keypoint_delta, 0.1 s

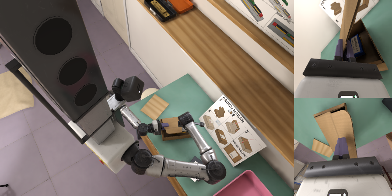R 232 1370 517, 14 98 11, 3 10 -99, 0. L 116 1456 556, 98 7 19, 6 79 -62, 7. Base. Camera 1594, -2 88 47, 100 2 0

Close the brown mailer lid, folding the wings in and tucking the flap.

R468505489518496508521497509 L500501499500493506500504498 B500500500
